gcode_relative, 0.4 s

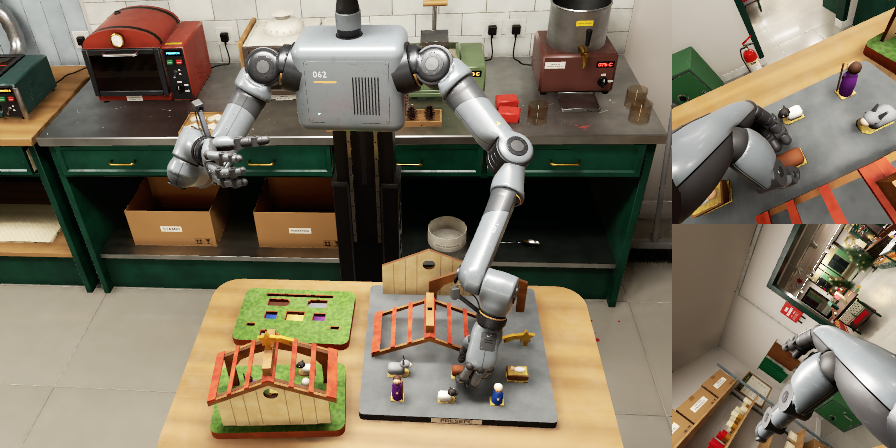R 615 -105 602, 12 98 17, 98 -15 13, 96, tips 17 -13 122, 29 106 123, 6 107 125, -18 107 121. L 631 317 51, -25 -31 -92, -96 -5 28, 32, tips 17 -23 123, 26 -71 125, 6 -71 125, -13 -40 67. Base. Camera 1660 284 1251, -78 -18 -60, -17 98 -7

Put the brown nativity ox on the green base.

T2 G91 G1 X-0.2 Y0.3 Z-4.8 A0.0 B0.0 C0.0 S29.1
T2 M100 (thumb) -0.1 -2.4 -0.8
T2 M100 (index) 0.2 1.8 -0.2
T2 M100 (middle) 0.0 3.3 -0.1
